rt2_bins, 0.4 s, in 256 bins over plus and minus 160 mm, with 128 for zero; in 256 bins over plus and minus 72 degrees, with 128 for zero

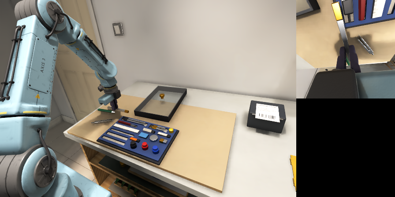R 522 163 79, 1 0 -100, -100 -5 -1, 9. Base. Camera 16 -402 499, 72 50 -48, 51 -85 -12

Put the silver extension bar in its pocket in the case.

0 70 71 119 128 128 126 255 128 128 128
